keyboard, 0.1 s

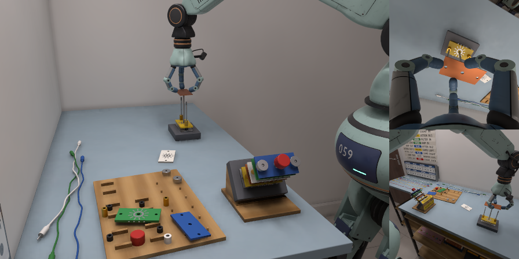R -40 249 1174, 0 100 3, 13 3 -99, 44, tips 0 -30 133, 26 14 133, -27 13 133. Base. Camera 405, 0 32 95, 100 0 0

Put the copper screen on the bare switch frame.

> a1 f4 w1 k1 q1 x15
